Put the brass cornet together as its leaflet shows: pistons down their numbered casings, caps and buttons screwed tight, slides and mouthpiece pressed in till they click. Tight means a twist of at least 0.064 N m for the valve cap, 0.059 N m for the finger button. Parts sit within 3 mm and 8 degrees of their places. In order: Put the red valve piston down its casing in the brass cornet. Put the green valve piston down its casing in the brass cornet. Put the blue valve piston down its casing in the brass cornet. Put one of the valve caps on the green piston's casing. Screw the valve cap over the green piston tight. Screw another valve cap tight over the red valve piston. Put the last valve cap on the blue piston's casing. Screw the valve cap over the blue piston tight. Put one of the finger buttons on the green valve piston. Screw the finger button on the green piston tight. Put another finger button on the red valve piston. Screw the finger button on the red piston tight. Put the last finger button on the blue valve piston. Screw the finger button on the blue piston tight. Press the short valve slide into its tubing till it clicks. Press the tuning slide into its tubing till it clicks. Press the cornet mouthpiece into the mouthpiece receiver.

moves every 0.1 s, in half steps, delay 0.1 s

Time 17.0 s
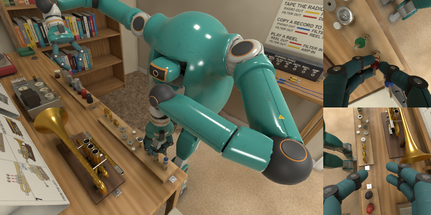C540 R417582409538582457425500434030t500476646i512523647m488523647e417537506 L504627344499600499598501520004t500511645i512489647m488490646e564572300

L496446499i500509497
L489430497
L471424493
L451426487
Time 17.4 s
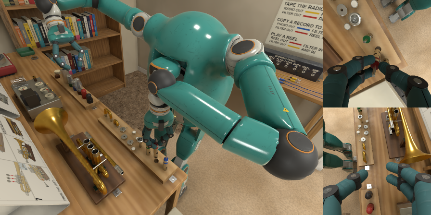C540 R417582409538582457425500434030t500476646i512523647m488523647e417537506 L502615343498600499598502519004t500511645i512489647m488490646e562566299

L434430486
L426436484502500500500e438460509
L423440482501500498500e441444511
L423442482e442444515
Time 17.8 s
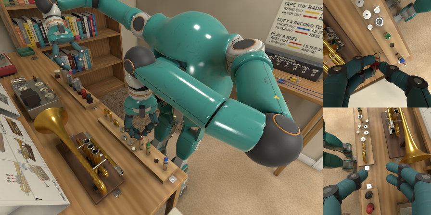C540 R417582409538582457425500434030t500476646i512523647m488523647e417537506 L488600340499600500598501519004t500511645i512489647m488490646e551557300

L419446481e439454521
L415456480500500500500e440452525
L414468476e441458527
L418482477e441478529
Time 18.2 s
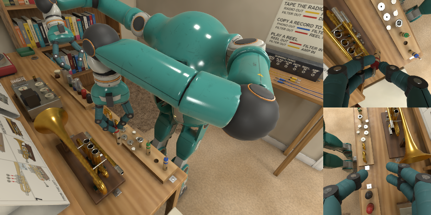C540 R417582409538582457425500434030t500476646i512523647m488523647e417537506 L470589336500600500598500520004t500511645i512489647m488490646e538546304

L429494481
L443500486
L465504490
L484502496
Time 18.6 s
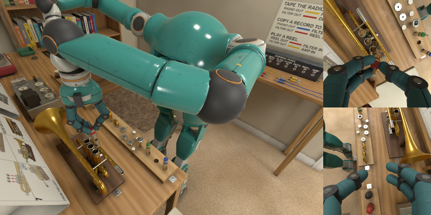C540 R417582409538582457425500434030t500476646i512523647m488523647e417537506 L456588332500600501598499519004t500511645i512489647m488490646e527543310

hold
hold
L501512498500498508500
L503522497500498515500
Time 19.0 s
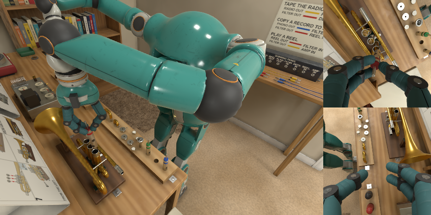C540 R417582409538582457425500434030t500476646i512523647m488523647e417537506 L455588332499600500598501520004t500511645i512489647m488490646e525543311

L506528499
L502524500
L500522500
L498518500
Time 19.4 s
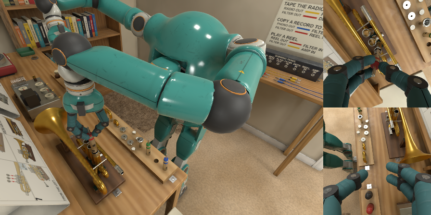C540 R417582409538582457425500434030t500476646i512523647m488523647e417537506 L455594331493600500598506520004t500511645i512489647m488490646e529547308

L500510500
hold
hold
hold
